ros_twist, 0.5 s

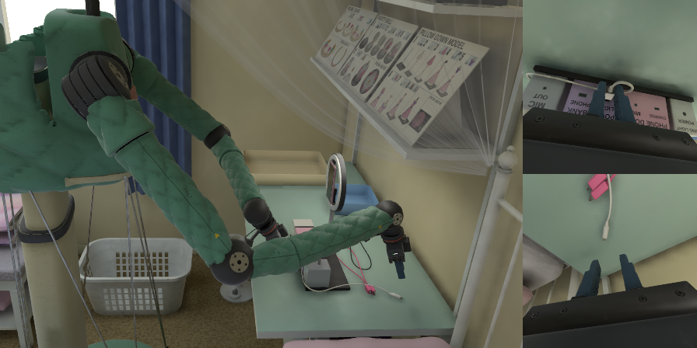R 953 -332 108, 34 -7 -94, 40 91 8, 32. L 652 -108 47, 57 -7 -82, 13 99 0, 15. Base. Camera 213 -1445 959, 22 89 -40, 98 -22 5

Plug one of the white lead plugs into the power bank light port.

right_twist: {linear: {x: -0.001, y: 0.000, z: 0.001}, angular: {x: 0.00, y: 0.00, z: 0.00}}
right_gripper: {position: 0.032}
left_twist: {linear: {x: 0.022, y: -0.002, z: 0.001}, angular: {x: 0.00, y: 0.00, z: 0.00}}
left_gripper: {position: 0.000}
cmd_vel: {linear: {x: 0.000, y: 0.000}, angular: {z: 0.000}}
